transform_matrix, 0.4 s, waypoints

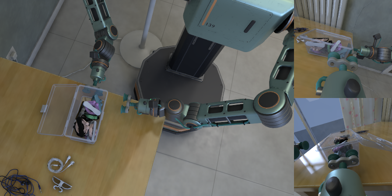R 444 -402 46, 99 10 -7, 10 -99 1, 0. L 461 -277 87, 11 -97 -22, -99 -11 0, 40. Camera 828 -226 1075, -39 3 -92, -27 95 14
right matrix: 0.071 0.102 0.992 0.444 0.019 -0.995 0.101 -0.402 0.997 0.011 -0.073 0.046; gripper: 0.000
left matrix: 0.020 -0.994 0.106 0.461 -0.218 -0.108 -0.970 -0.277 0.976 -0.004 -0.218 0.087; gripper: 0.040

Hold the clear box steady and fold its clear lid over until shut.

right matrix: 0.073 0.111 0.991 0.443 0.019 -0.994 0.110 -0.400 0.997 0.011 -0.074 0.044
left matrix: 0.021 -0.994 0.106 0.461 -0.204 -0.108 -0.973 -0.281 0.979 -0.002 -0.205 0.084
